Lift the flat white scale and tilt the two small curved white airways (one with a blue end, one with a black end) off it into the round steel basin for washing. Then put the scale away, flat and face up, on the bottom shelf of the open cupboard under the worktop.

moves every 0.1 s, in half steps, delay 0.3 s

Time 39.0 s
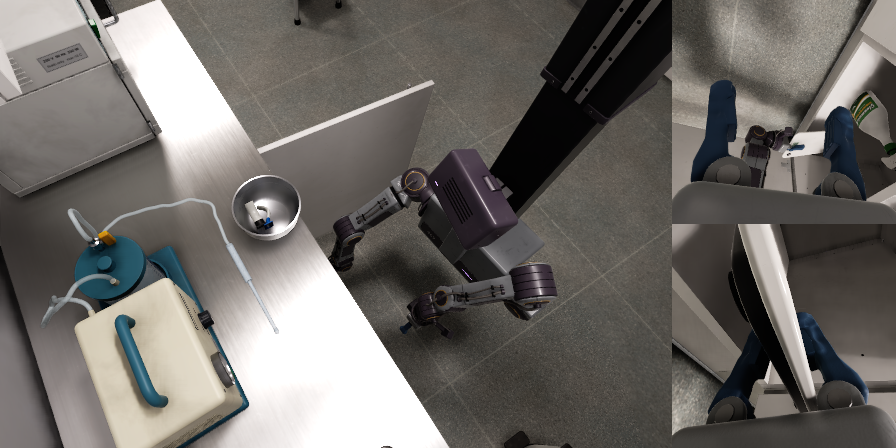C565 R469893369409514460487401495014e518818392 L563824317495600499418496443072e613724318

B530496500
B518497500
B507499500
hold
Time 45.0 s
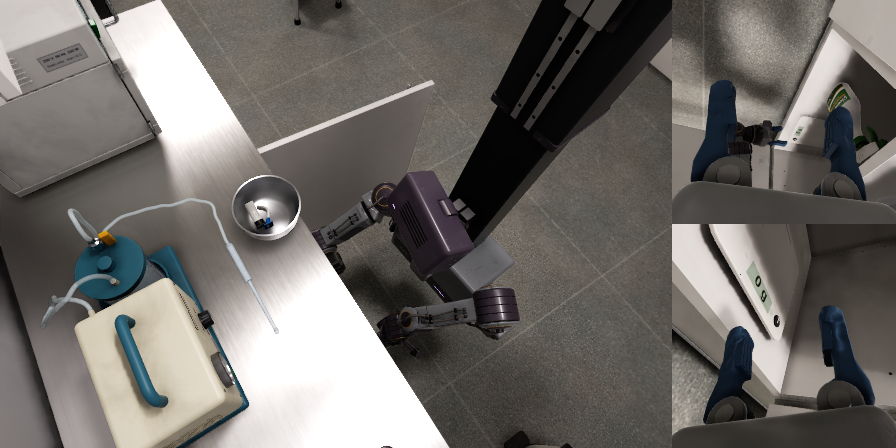C565 R466899367412526461476403490054e495819380 L544824305495600500418496443072e590724305

hold
hold
hold
hold
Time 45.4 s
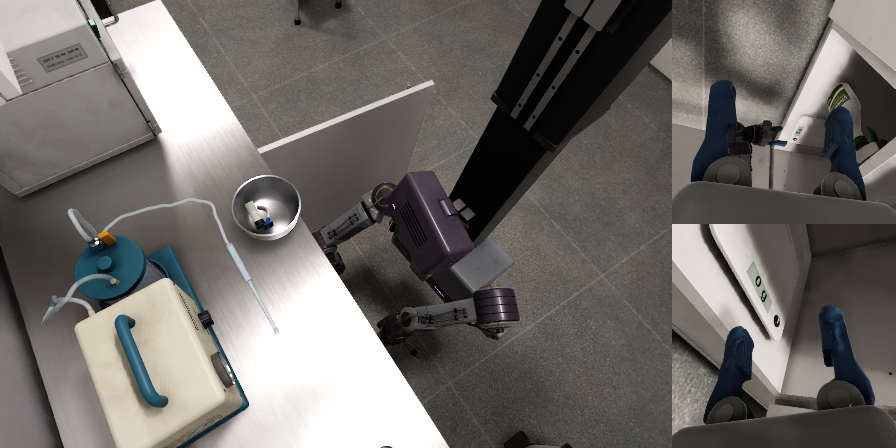C565 R466899367412526461476403490054e495819380 L544824305495600500418496443072e590724305

done
